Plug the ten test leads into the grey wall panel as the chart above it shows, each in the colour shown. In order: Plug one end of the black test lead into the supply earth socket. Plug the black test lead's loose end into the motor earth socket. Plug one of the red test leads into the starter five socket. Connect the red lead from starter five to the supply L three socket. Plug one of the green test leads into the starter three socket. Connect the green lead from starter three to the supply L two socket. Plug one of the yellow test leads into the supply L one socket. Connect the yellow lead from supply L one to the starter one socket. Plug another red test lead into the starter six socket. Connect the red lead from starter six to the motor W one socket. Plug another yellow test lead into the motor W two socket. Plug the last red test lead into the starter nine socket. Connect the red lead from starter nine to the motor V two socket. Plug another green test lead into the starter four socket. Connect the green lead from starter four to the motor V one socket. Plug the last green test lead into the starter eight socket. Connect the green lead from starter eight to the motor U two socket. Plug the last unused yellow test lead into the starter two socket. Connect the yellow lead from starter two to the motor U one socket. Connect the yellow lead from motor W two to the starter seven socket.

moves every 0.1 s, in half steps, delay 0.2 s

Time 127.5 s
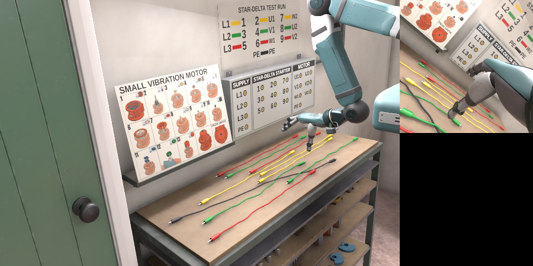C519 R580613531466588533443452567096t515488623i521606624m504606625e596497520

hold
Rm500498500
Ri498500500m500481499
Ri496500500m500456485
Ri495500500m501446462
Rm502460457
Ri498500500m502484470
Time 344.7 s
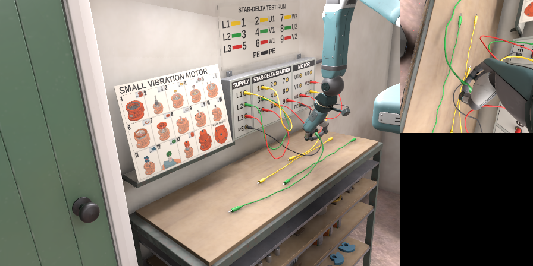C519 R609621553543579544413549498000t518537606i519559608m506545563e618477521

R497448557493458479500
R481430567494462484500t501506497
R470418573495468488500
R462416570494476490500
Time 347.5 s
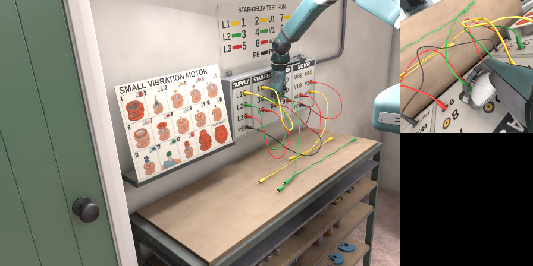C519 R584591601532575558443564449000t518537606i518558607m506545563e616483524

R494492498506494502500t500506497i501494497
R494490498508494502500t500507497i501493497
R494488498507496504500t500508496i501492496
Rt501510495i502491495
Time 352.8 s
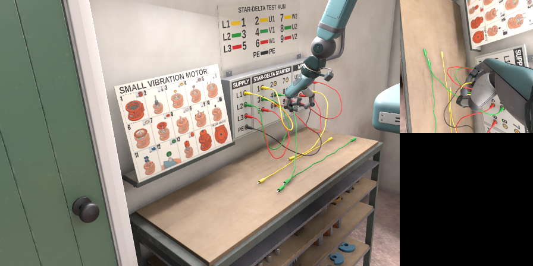C519 R583591529527594519407520530010t518529607i518565608m506544575e623454488

R464594451484536529500
R465598453484534529500
R465600453482534528500
R465598455480532528500
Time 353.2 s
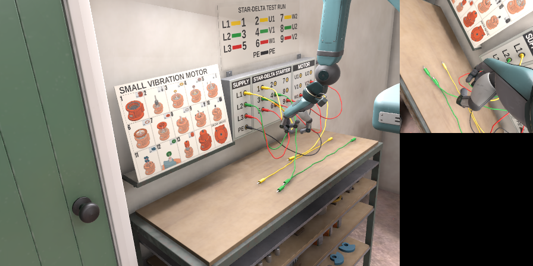C519 R575610518510599503415507553010t518529607i518565608m506544575e604468498

R465600455480532528500
R467598456480530528500
R473584462481526524500
R479566471485520519500
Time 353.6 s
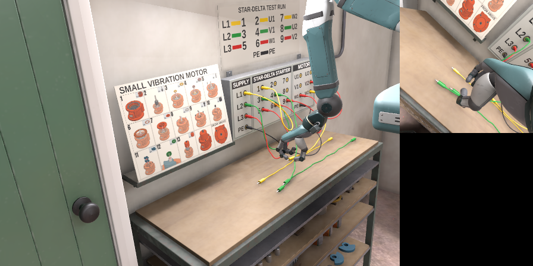C519 R567631508489599489429500570010t518529607i518565608m506544575e586492503

R485546479490514514500
R490530485493508511500
R494516492496504505500
hold
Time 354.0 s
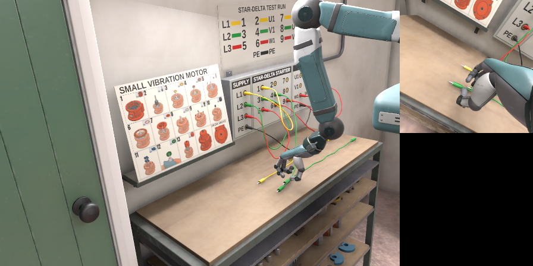C519 R563642503477596482437500578010t518529607i518565608m506544575e579507503

hold
hold
R487518511500502500500
R474538520498502499500
R479540517
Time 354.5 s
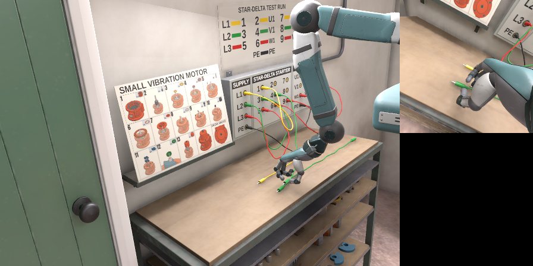C519 R563643503476595481438500578010t518529607i518565608m506544575e578509503

R489532509
R499520504
R501512502
R500506500500500500500
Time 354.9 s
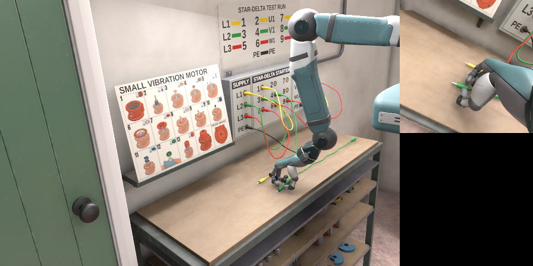C519 R559650506476595481438500579010t518529607i518565608m506544575e577515504

hold
Rt500505500i500495500
hold
R500504500
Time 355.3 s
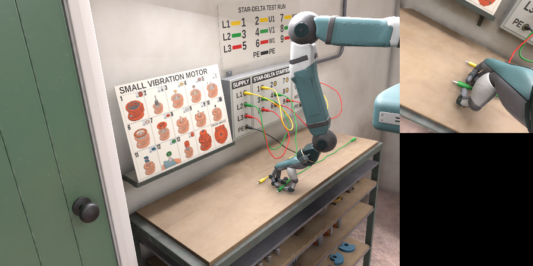C519 R559651506476595481438500579009t518529606i518564608m506544575e577515504

Ri501495500
Ri501495500
Rt499498500i500495500
R500504500t499499500i499500500
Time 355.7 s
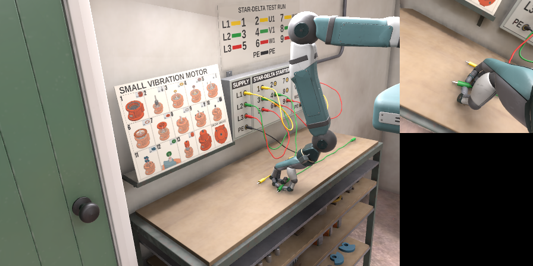C519 R559651506476595481439500579003t518533606i519559608m506544575e577515504

Rt500504498i501496498m500500498
Rt501510496i502493496m500500497
Rt501512494i502489494m500500497
Rm500500497
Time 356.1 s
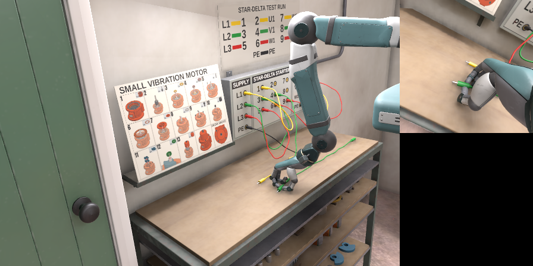C519 R559651506476595481439500579001t518534605i519557607m506544573e577516504

Rt501511495i502489495m500500497
Rm500500497
R500500500m500500497
Rm500500497
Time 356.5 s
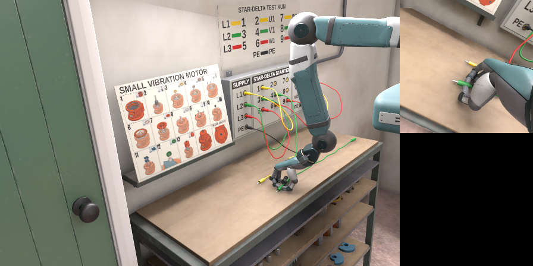C519 R559651506476595481439500579000t518535605i523556607m506544569e577516504

hold
Rm500500497
R500498500
R500490500
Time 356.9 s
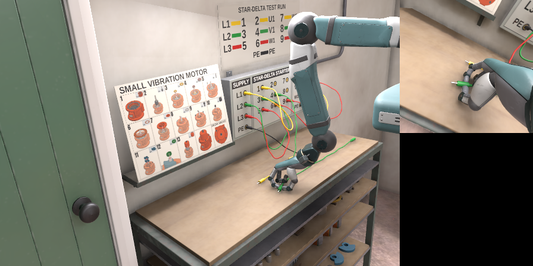C519 R559651506476595481439500579000t518535605i524555607m506544566e577516504

R504470501t502510495i496491494m500501498
R509444505498504499500t503506497i496494496
R529432516496512499500t503504498i498496498
R559438535492526498500t501504498
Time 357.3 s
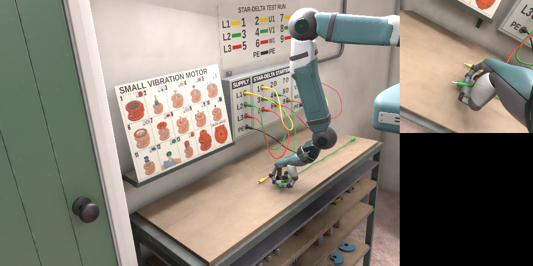C519 R560645506476595481439501580000t519535606i519556607m506545563e578509504

R582448550488536499500t500506497i501495497
R590454556486542498500t500507496i501493496
R592456557486546498500t500509496i501492496
R596458558486548498500t500510495i501491495
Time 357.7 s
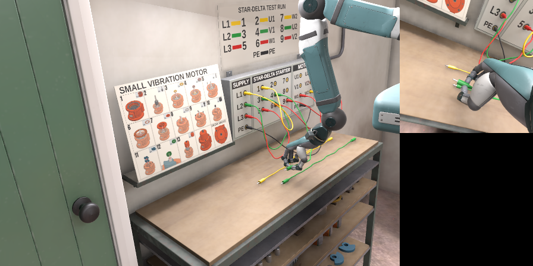C519 R574633515472594480460508591001t520535606i519556607m506545563e590496512

R596458560488548499500t501511495i502490495
R593458563488548499500i502489494
R588458566487548501500t501512494
R584458571487548501500i502488494
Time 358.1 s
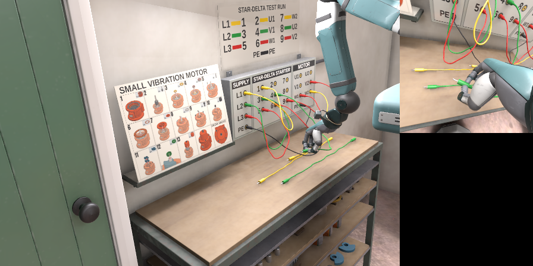C519 R593624527466592481493517598000t520535605i519556607m506545563e608485521

R582458579487546501500
R578456586487546501500
R570456592487542503500i498488492
R563458596489538503500
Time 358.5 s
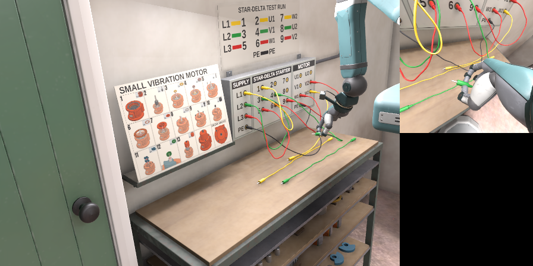C519 R609615543459590486526527593000t519535606i524555608m506545563e627473521

R555460600489534503500
R548460605491532504500
R543460607491528504500
R537462608491524504500t502510495i500489494
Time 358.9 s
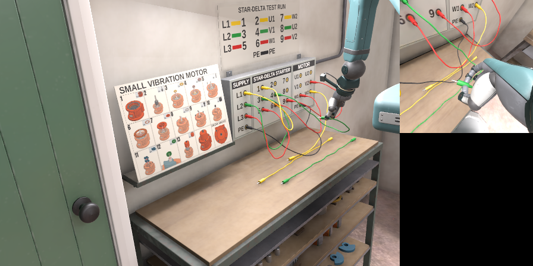C519 R619606563453588490548535580000t519535606i521556608m506545563e638467518

R535462607491522504500t502509496i500491495
R533462607491522504500t502510495i500490494
R531462606493522504500t501512495i500488493
R531464606493520504500t502512494i501488492
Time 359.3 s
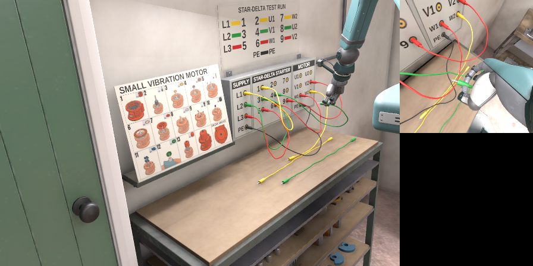C519 R626598586450586492560542568000t519535606i521556608m506545563e643468520

R527466607493518502500
R519470605493516502500
R500478598495510503500
R479490590498504501500
